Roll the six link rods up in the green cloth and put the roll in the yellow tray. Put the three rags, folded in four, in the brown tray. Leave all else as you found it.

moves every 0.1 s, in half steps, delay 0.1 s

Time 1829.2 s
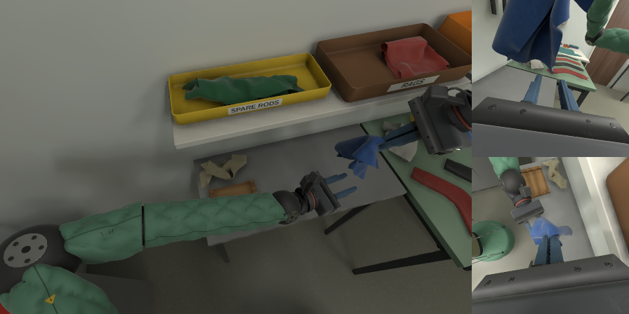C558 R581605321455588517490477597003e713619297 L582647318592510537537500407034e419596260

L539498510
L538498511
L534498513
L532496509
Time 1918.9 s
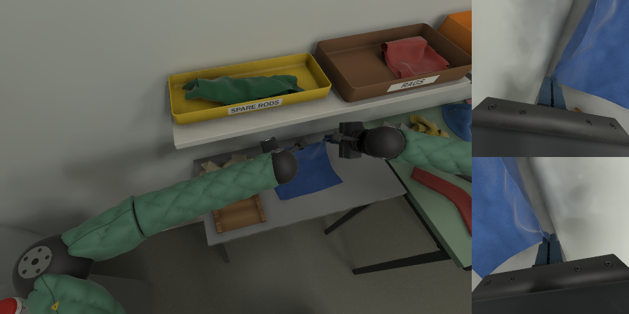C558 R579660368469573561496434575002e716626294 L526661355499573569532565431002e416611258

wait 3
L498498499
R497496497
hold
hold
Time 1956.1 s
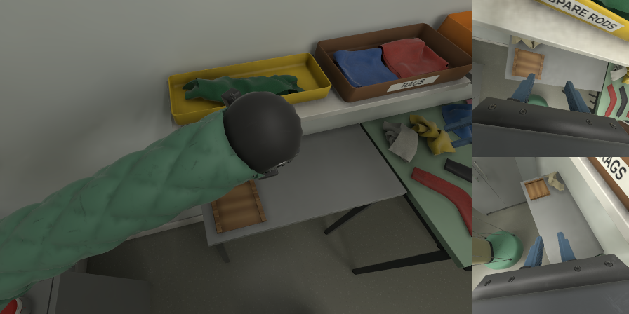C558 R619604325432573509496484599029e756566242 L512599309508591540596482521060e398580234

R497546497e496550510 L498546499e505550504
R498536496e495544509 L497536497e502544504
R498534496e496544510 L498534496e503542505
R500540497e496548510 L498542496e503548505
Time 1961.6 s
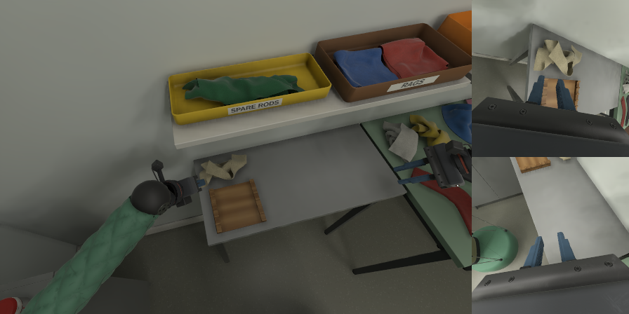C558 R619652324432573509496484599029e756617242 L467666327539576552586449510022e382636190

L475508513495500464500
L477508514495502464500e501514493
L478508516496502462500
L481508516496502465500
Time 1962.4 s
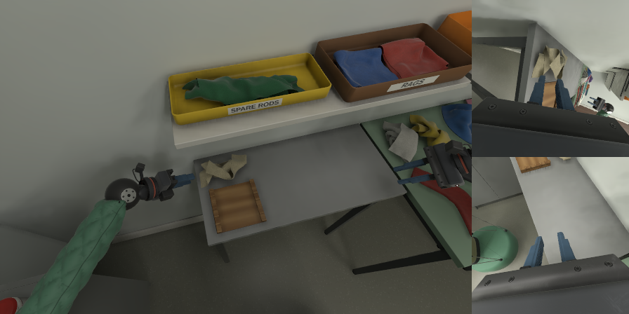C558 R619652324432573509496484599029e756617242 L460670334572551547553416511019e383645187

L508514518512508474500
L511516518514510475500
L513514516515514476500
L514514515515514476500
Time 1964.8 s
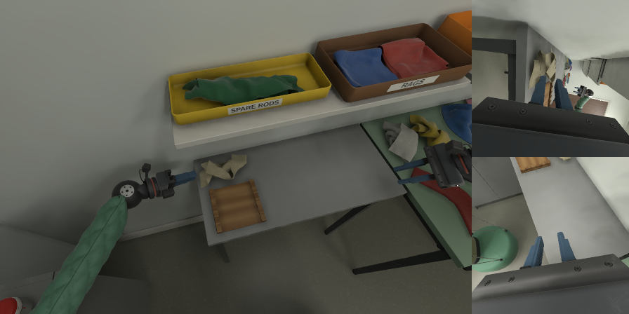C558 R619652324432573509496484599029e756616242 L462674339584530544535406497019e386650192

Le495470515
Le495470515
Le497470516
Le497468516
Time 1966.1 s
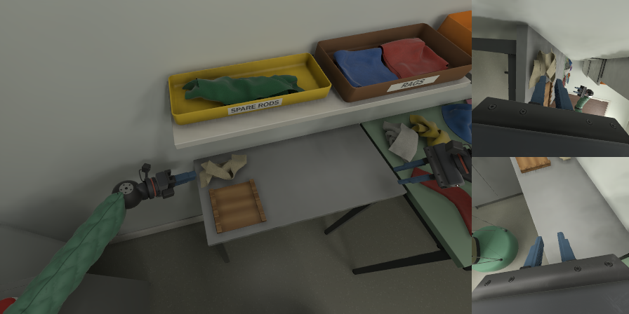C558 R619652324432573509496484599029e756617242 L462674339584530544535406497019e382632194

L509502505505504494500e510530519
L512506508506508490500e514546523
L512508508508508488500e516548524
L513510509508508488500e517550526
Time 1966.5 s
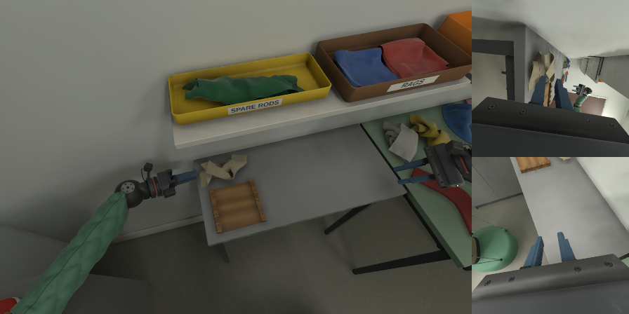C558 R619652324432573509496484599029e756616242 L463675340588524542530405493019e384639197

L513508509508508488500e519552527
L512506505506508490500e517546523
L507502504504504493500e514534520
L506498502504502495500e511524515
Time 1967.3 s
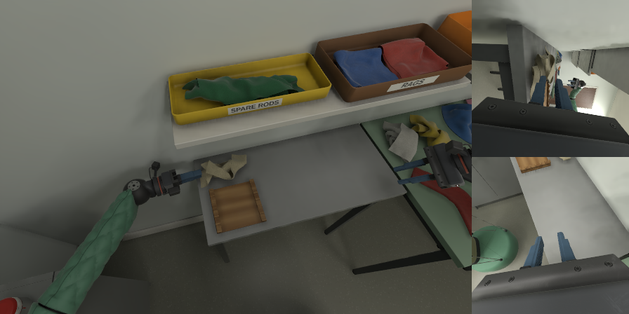C558 R619652324432573509496484599029e756616242 L466677342592514538520403486019e387648200

L507498501
L513500503e509520513
L520500504e512528513
L521502503e514530515
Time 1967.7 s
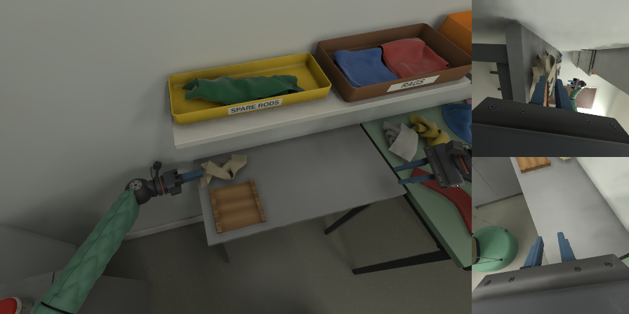C558 R619652324432573509496484599029e756617242 L469678343592514538521403486019e388651201

L520498504e513524516
L519500503e513524516
L516496503e512524513
L511492502e511520512
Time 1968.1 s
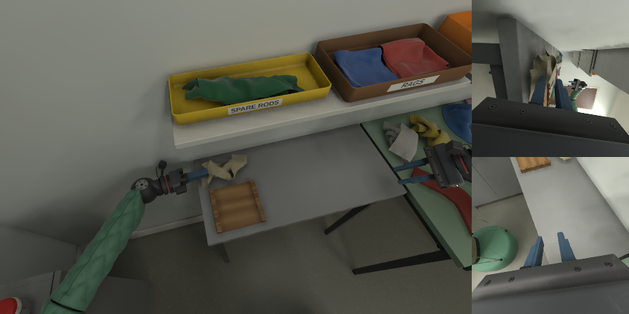C558 R619652324432573509496484599029e756616242 L472678344592514538521403486019e390655202

L510492501e509518511
L507488501e509518511
L506490500e511520509
L504492498e509518508
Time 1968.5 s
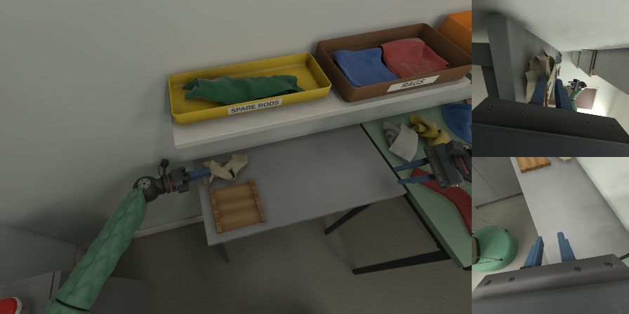C558 R619652324432573509496484599029e756617242 L474677345592514538521403486019e390657202

hold
hold
hold
hold
L503496500498500506500
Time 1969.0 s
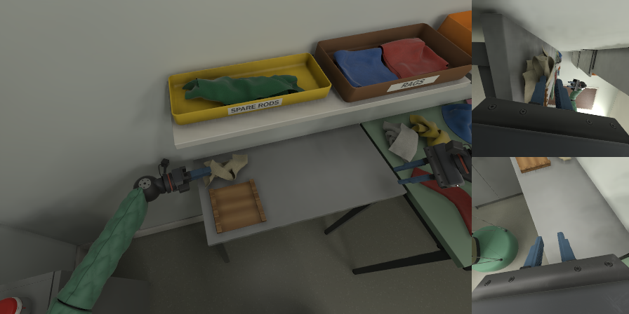C558 R619652324432573509496484599029e756617242 L475676345592514538521403486019e391658202

L504496501494500513493e503490518
L506494502494500516500
L506500500493500515489
L504500498494500513500
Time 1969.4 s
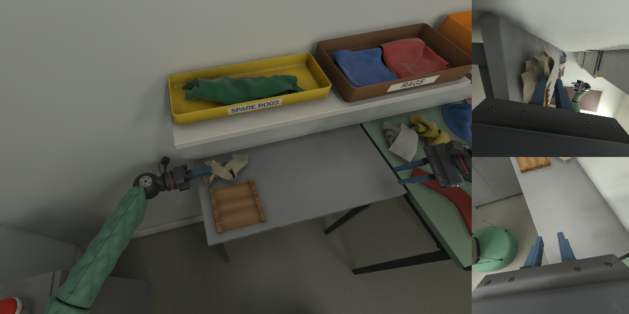C558 R619652324432573509496484599029e756616242 L475676345590522537527404489014e391656203

L501500498496500510500
hold
L498498499499500502500
hold
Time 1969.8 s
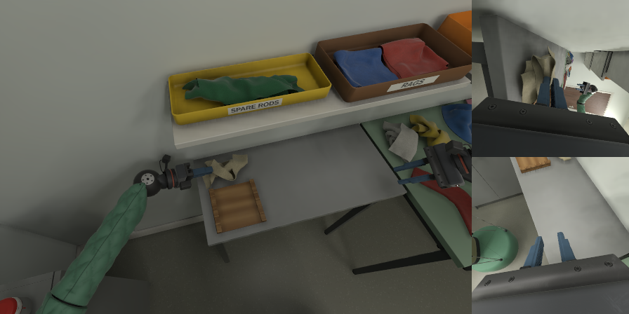C558 R619652324432573509496484599029e756616242 L476677345589529536534406492005e390652205

L500498497500500500495
L500498497
hold
hold
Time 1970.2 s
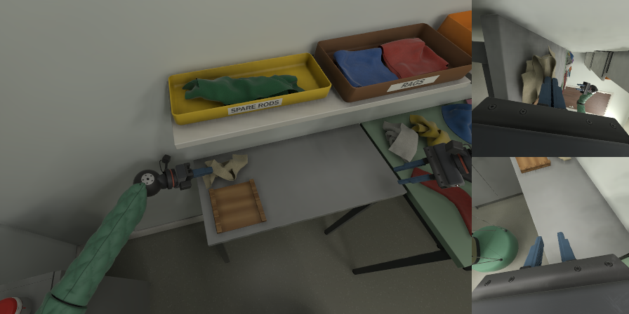C558 R619652324432573509496484599029e756616242 L476677345588529536534406492002e390652205

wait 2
L503486497503502503500
L506474500507504504500
L508462499509506505500
L508458499510506506500
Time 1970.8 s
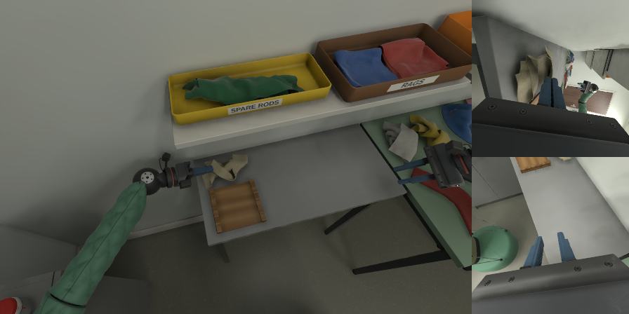C558 R619652324432573509496484599029e756616242 L477674345589530535536407489002e390652205

L508454499513506506500
L511452499515508507500e503488518
L514454499518510507500e504490520
L516454500518510507500
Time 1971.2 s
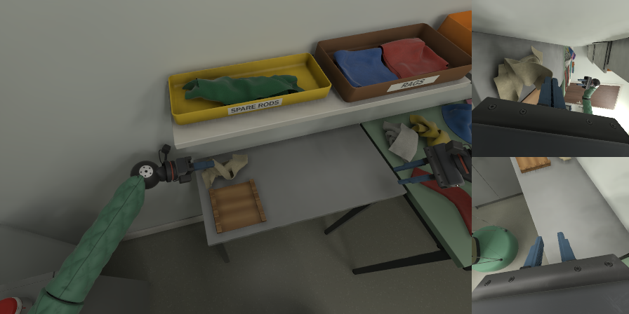C558 R619652324432573509496484599029e756616242 L479664346589531534540411477002e390648207

L518458500520510507500
L524458503523510507500
L530458505527510505500
L537458506530512505500
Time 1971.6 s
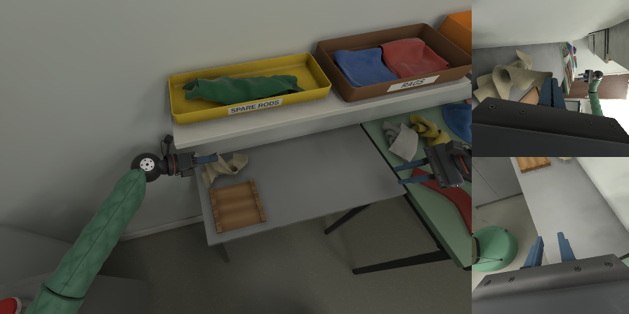C558 R619652324432573509496484599029e756616242 L484656347590530532542418460002e391649211

L543458505533512508500
L549460505535514509500e518508537
L553462506535514509500
L554464507537514509500
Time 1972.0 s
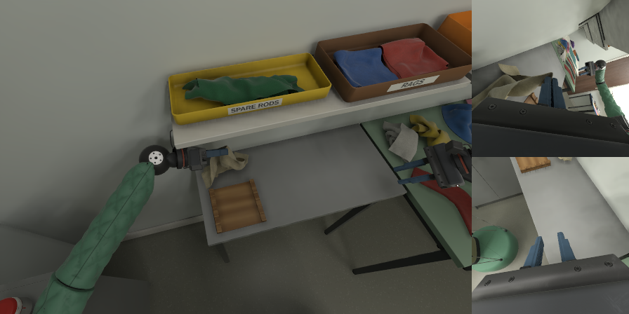C558 R619652324432573509496484599029e756616242 L494648348591528530541433438002e394650217

L554470507536512507500
L551476505534512506500
L554478505533512508500e527516542
L557480504533512508500e527514542
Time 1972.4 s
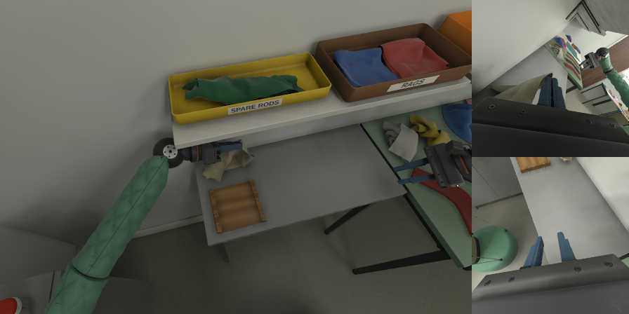C558 R619652325432573509496484599029e756616242 L506643350592526528538453420002e399654224

L563482504533512508500e531520543
L565486504534512506500e536524544
L568486504534512506500
L568486504534512506500
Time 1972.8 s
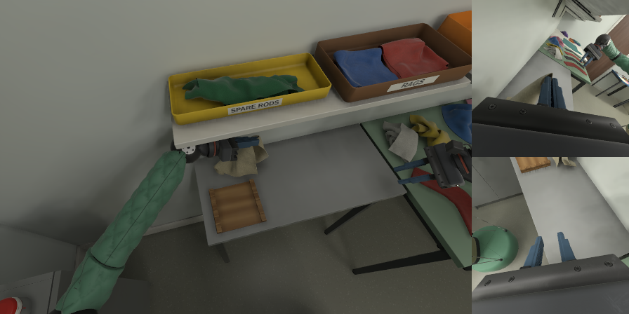C558 R619652324432573509496484599029e756616242 L520640351594524526532476408002e405657232

L561488503529510506500
L557490502527508505500
L545490500523506504500e528512532
L535492499519506503500
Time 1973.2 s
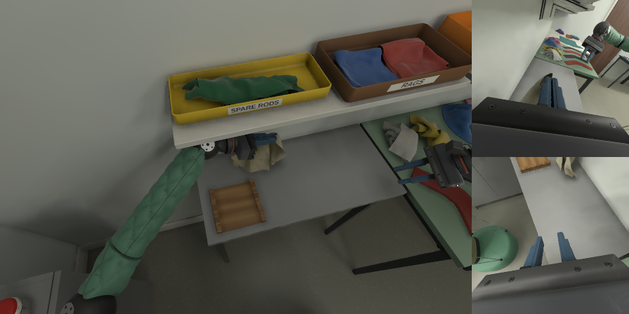C558 R619652325432573509496484599029e756616242 L532639352594523525526496404002e411660239

L518492497
hold
hold
hold
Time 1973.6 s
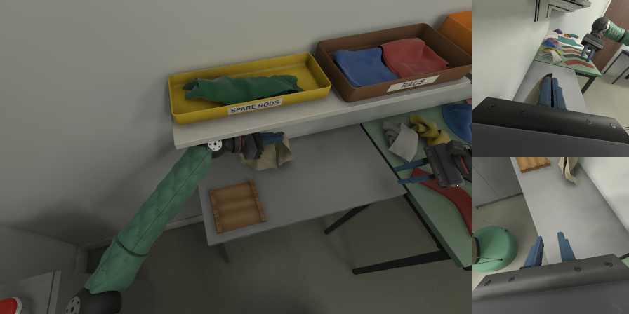C558 R619652324432573509496484599029e756617242 L534638352594522524525500403002e412661240

hold
L498496499502500501500
L497496497
hold
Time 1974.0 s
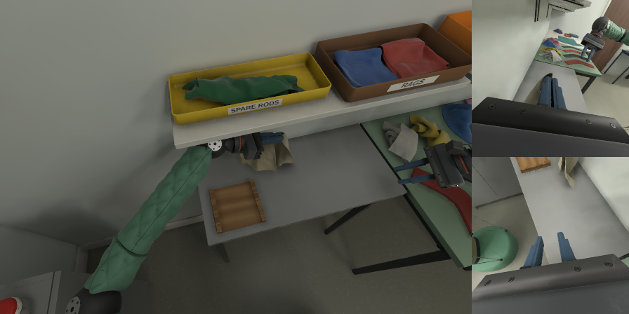C558 R619652324432573509496484599029e756617242 L534638352594523524525500403002e412661240

hold
hold
hold
hold
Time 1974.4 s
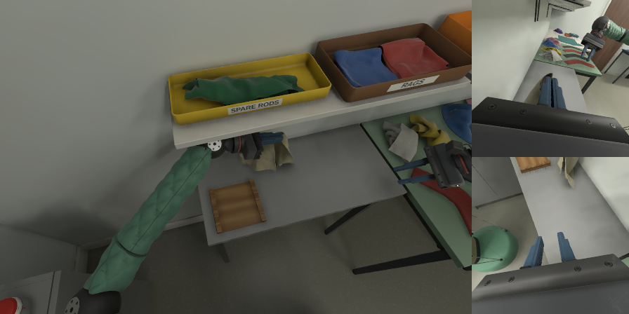C558 R619652324432573509496484599029e756617242 L534638352594523524525500403002e412660240

hold
hold
hold
hold
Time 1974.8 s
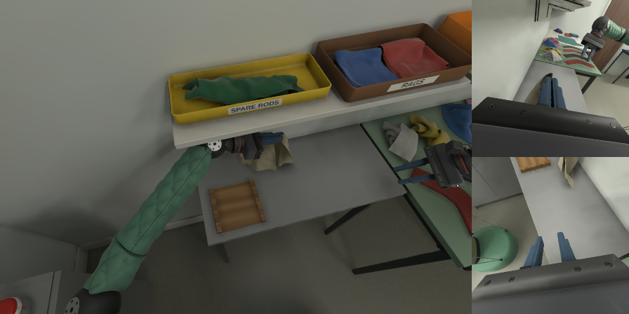C558 R619652324432573509496484599029e756617242 L534638352594523524525500403002e412660240

hold
hold
hold
hold
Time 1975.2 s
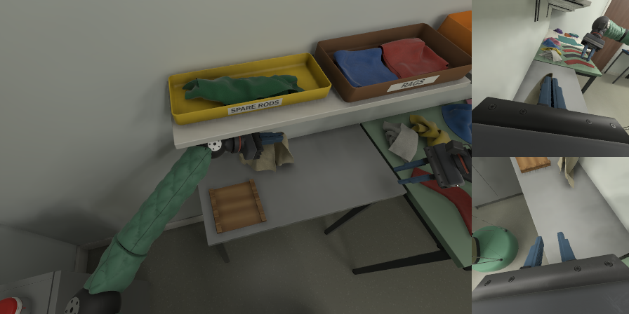C558 R619652324432573509496484599029e756617242 L534638352594523524525500403002e412660240

L501496496
R493496496 L510496485500498500500
R487494497499498502503 L522496474502496501500
R483492496499498504500 L531494464502492501500
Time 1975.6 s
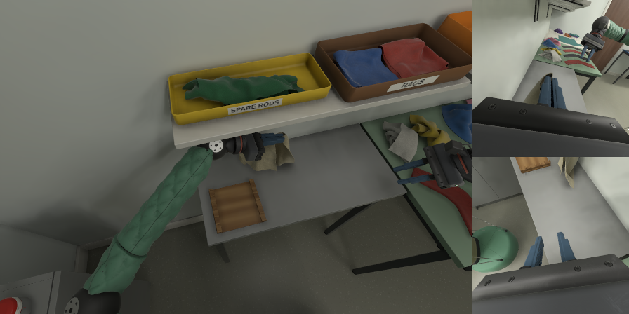C558 R618652324432573509496484599029e756617242 L535638351594523525526500403002e411660240

R481492497498498506500 L538494456502492501500e488482495
R478492494498498506500 L540492450503490503500e487476494
R477492496498498506500 L538492450502490504500e487474497
R474490496498498506500 L532492451502492504500e487474497
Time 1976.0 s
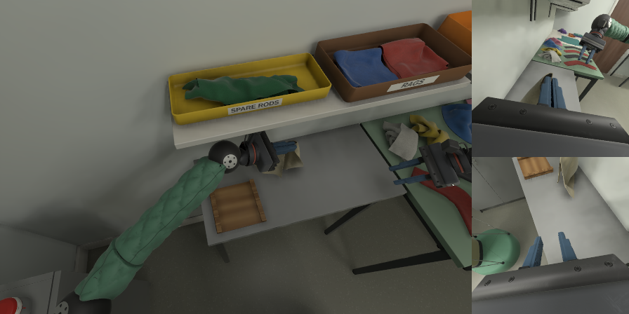C558 R614651324429570506495486599032e754617245 L544637341591524533533502406002e407654237

R474490496498498506500 L523492452502494504500e485472495
R471488496498496506500 L515486452502494507500
R473490495498496506503 L511484451501496508500
R470490495496496507500 L508478451500496513500
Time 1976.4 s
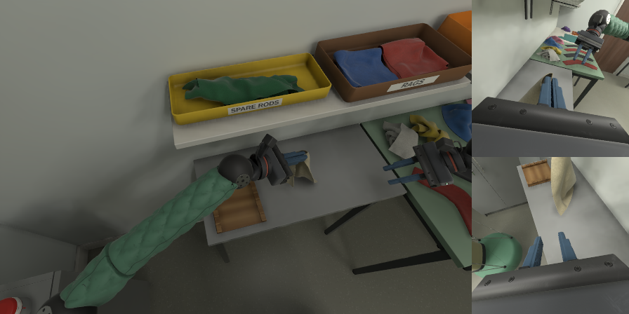C558 R608649324426567503493488599032e752619249 L549635331589528537537504407002e403647235

R470490495496498507500 L507474453498496517500
R470490495496498507500 L505470454499496520500
R473490495496498507500 L503468460497496521500
R470490495496496507500 L500466466496498523500
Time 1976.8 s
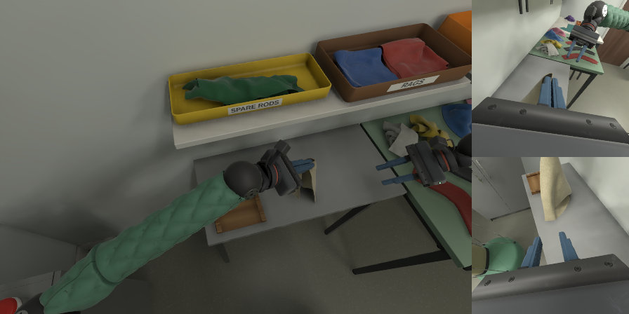C558 R603648323422563500492490599035e750620253 L550630323583540539539508408002e400636236

R470490495499496507500 L499464473494500522500
R471492496499498507503 L497462482495500524500e507442525
R473490495498498506500 L496460486493500526500e514434530
R473490495498496506500 L495454488494500529500
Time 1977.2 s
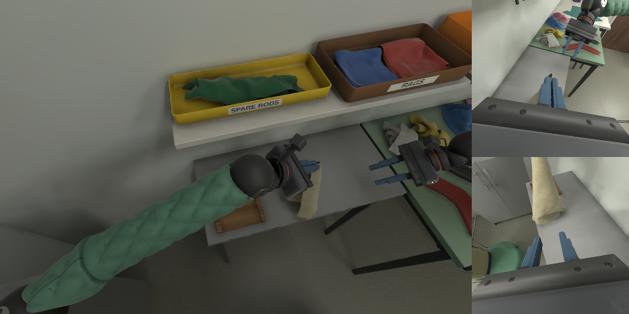C558 R597646322419559497490492599038e748622257 L550622319575555537538511408002e401623240

R476490495498496506500 L494452489492502530500
R477492496498498506500 L491446489492502533500
R480492496498498506500 L491446489492502533500
R480492496498498506500 L491446489492502533500
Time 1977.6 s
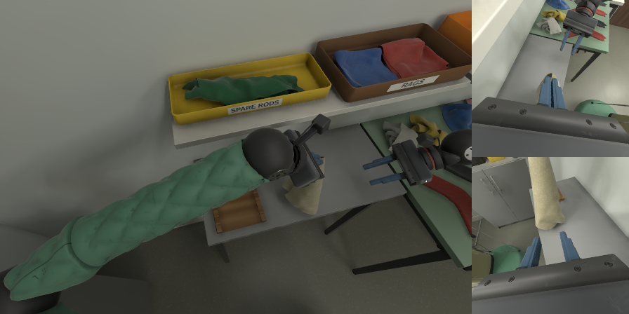C558 R592645322417556494488493599038e746623261 L548613317561572533534514407002e406607246

R483492496499498504503e486502519 L489446491492502533500
R485494495 L489450491492502530500
R488494495499500502500 L490454494495500527500
R493496496499500502500 L492464493494500522500
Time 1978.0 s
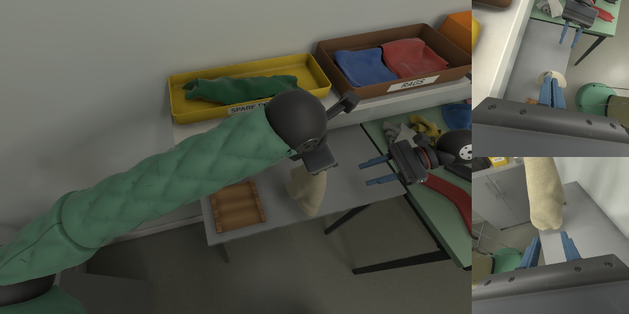C558 R589645322416554493488494599041e745623262 L547604316546584528530515406002e411596251

L494470495496500517500
hold
L495492496
R497496497
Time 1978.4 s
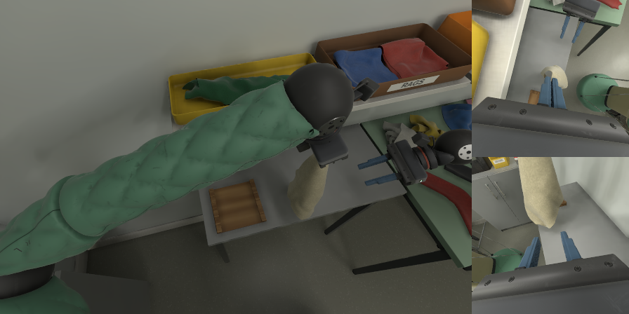C558 R589644322416553493488494599041e744623263 L546599315537589526528516405002e415587254

hold
hold
hold
hold
